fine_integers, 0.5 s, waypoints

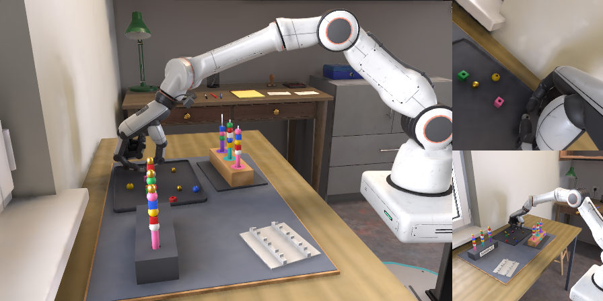R 839 -22 21, 0 0 -100, 95 31 0, 6, tips 24 47 154, 25 87 156, 9 62 105, -14 57 94, -30 56 84. Base. Camera 623 981 427, -2 -94 -33, -100 2 0
83932,-2154,2056,18486,25343,-22,602,2438,4696,15431,2501,8675,15636,922,6182,10488,-1388,5742,9383,-3018,5552,8424,0,0,0

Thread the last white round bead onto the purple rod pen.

83974,-2146,1629,18482,25337,-15,597,2450,4790,15431,2473,8640,15624,915,6200,10520,-1393,5751,9382,-2981,5547,8413,-12,-2,0
